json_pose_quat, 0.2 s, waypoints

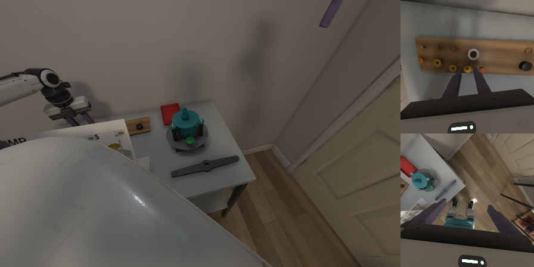R 439 -31 1335, 0 0 -100, 0 -100 0, 128. L 189 711 900, 0 0 -100, 90 -44 0, 37. Base. Head 35 48. Camera 135 45 1363, 55 38 -74, 57 -82 0
{"right": {"position": [0.439, -0.031, 1.335], "rotation": [0.000, -1.000, 0.000, 0.000], "gripper": 0.128}, "left": {"position": [0.189, 0.711, 0.900], "rotation": [0.001, 0.849, 0.528, -0.001], "gripper": 0.037}, "base": [0.000, 0.000, 0.000], "head": [0.610, 0.838]}

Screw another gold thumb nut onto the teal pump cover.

{"left": {"position": [0.188, 0.712, 0.893], "rotation": [0.000, 0.849, 0.528, 0.000]}, "base": [0.000, 0.000, -0.001], "head": [0.609, 0.837]}
